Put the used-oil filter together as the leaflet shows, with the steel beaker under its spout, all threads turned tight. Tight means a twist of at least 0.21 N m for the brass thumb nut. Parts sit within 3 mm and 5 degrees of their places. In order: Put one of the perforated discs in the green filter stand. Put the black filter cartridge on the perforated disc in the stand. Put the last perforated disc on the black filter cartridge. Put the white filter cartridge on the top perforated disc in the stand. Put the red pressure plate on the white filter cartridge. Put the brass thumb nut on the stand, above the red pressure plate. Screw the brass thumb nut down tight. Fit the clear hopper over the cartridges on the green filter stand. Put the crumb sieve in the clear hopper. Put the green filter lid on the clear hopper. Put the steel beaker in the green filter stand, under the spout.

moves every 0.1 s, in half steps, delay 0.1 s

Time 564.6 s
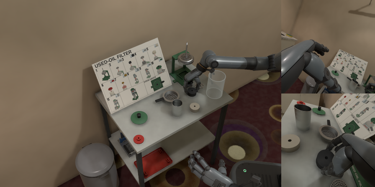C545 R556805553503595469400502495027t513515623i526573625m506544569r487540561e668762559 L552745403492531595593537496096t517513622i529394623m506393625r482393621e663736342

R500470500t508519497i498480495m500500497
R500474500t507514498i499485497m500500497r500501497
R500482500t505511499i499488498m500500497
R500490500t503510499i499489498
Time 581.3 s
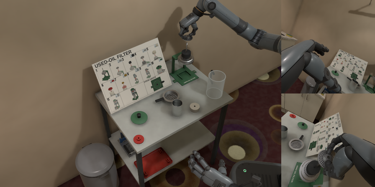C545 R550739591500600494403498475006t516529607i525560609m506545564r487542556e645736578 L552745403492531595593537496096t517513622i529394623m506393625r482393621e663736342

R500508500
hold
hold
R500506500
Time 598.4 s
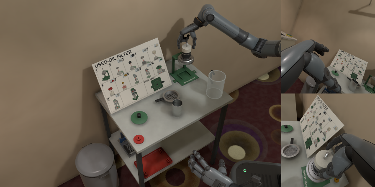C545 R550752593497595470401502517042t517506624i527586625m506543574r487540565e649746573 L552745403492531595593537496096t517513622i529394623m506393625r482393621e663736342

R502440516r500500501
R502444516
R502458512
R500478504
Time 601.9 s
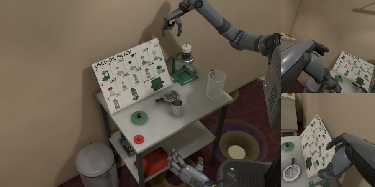C545 R528724582498595470401503517042t517506624i527586625m506544574r487540567e620736579 L532745406492531595593537496096t517513622i529394623m506393625r482393621e644736345

hold
hold
Ri500501500
Rt500496500i501505500
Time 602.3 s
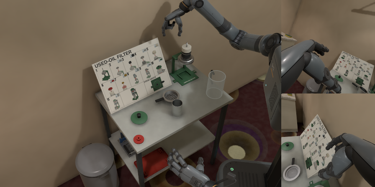C545 R528724582497595470401502517042t517506624i527586625m506544574r487540567e620736579 L532745406492531595593537496096t517513622i529394623m506393625r482393621e644736345

Rt500489500i501512500
Rt500484499i502516499
Rt500485498i501514498
Rt500490498
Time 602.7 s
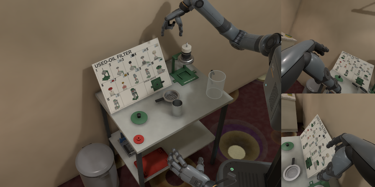C545 R528724582497595470401502517057t517497624i528598625m506544574r487540567e620736579 L532745406492531595593537496096t517513622i529394623m506393625r482393621e644736345

hold
hold
hold
R492508488t500508502i499495501
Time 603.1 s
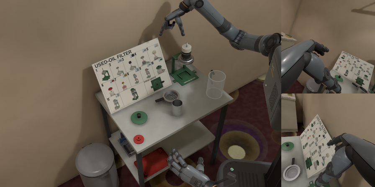C545 R528724582497595470401502517071t517487622i529605624m506544574r487540567e620736579 L532745406492531595593537496096t517513622i529394623m506393625r482393621e644736345

R481518472t500514502i499488502
R472536455t500517499i498484499
R465554439t500513495i499487496
R460562432t500511489i499489490
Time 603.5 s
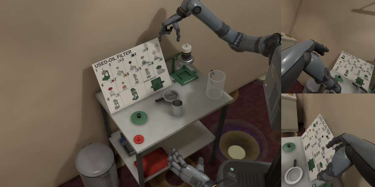C545 R523730575497595470401503517048t517502623i528591624m506544574r487540567e619738578 L532745406492531595593537496096t517513622i529394623m506393625r482393621e643736345

R459562430498498499500t500512486i499489486
R459562428496496500500t500511489i499489489
R460562426496494500500t500511494i499489494
R460560426496494498500t500501500i500499500
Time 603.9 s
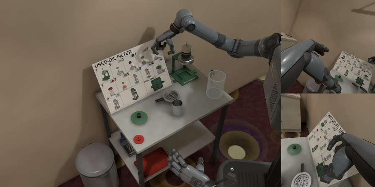C545 R515744559499595468401503514027t517516609i527576610m506544574r487540567e616745572 L532745406492531595593537496096t517513622i529394623m506393625r482393621e644736345

R460556426496494498500t501511497i499490496m500500498r500501498
R461556424496494500500t500503499i500497499m500500501r500501500
R460556422496494500500t500507497i499490496m500500499r500500499
R460554422496492500500t500497500i500502501m500500501r500500501
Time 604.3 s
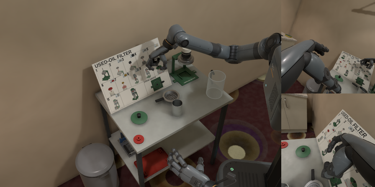C545 R506756541501594466401505509015t518524607i526569608m506544574r487541566e611749565 L532745406492531595593537496096t517513622i529394623m506393625r482393621e644736345

R460552422496492500500t501500500i500498500
R461550420496494498500t500498501i500504502r500500501
R461550420496494498500
R461550420496494500500
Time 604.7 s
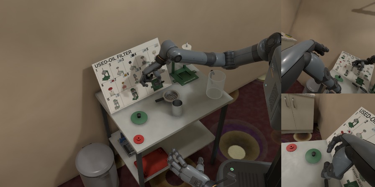C545 R497768523505593463400507503016t518523607i526568609m506544574r487541567e605752556 L532745406492531595593537496096t517513622i529394623m506393625r482393621e644736345

R461550420496494500500
R462548418494494498500
R462546418496494498500
R462546418496494500500
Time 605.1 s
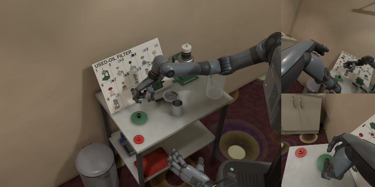C545 R489779505509591460400508498017t517523607i526570609m506544574r487541567e597752546 L532745406492531595593537496096t517513622i529394623m506393625r482393621e644736345

R462548416496494500500
R466548418496496500500
R470546424498496499500e464472456
R477538442e471470476
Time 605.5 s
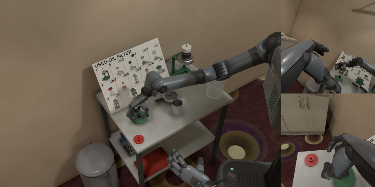C545 R481789486511590458401509493017t517523607i526570609m506544574r487541567e589749533 L532745406492531595593537496096t517513622i529394623m506393625r482393621e644736345

R487528466e481480488
R496518485e493492495
Re500498500
hold
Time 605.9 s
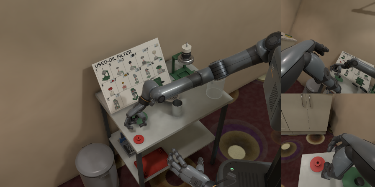C545 R479795479512590458401509492017t517523607i526570609m506544574r487541567e584744529 L532745406492531595593537496096t517513622i529394623m506393625r482393621e644736345

R500498500
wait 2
R501512494
R504528486
R505540478
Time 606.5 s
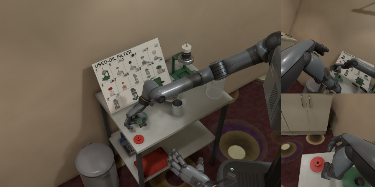C545 R479796478511590458401509492017t517523607i526570609m506544574r487541567e584744528 L532745406492531595593537496096t517513622i529394623m506393625r482393621e643736345

R506546476
R504542482
R504534486
R502526490
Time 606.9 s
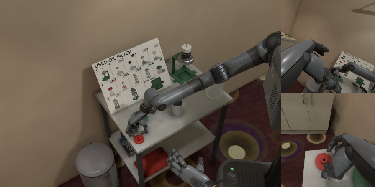C545 R480805474512590458401509492017t517523607i526570609m506544574r487541567e584745523 L532745406492531595593537496096t517513622i529394623m506393625r482393621e644736345

R503520493
R502510496
hold
hold
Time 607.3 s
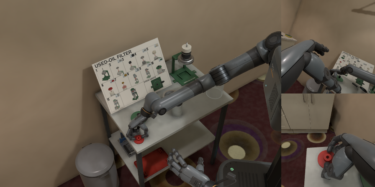C545 R480809472511590458401509492017t517523607i526570609m506544574r487541567e584745520 L532745406492531595593537496096t517513622i529394623m506393625r482393621e644736345

Rt500502500i500497500
Rt500505500i500495500
hold
Ri500495500
Ri500495500
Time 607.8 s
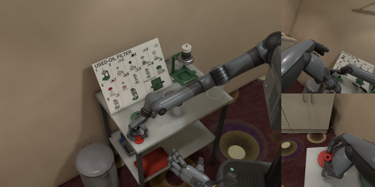C545 R481809472511590458401509492012t517527607i526566609m506544574r487541567e584745520 L532745406492531595593537496096t517513622i529394623m506393625r482393621e644736345

Rt500501500i500495500
Rt500502500i500495500
Rt500500499i500499499
Rt501504498i500496497m500500498r500500498
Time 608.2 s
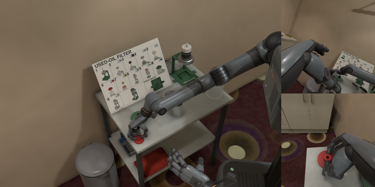C545 R481809472511590458401509492008t517528608i525561609m506544574r487541567e584745520 L532745406492531595593537496096t517513622i529394623m506393625r482393621e644736345

Rt501507497i500493495m500500497r500500497
Rt501508497
R500498500t501508497i500491496m500500497r500500497
R500494500t501508498m500500497r500500497
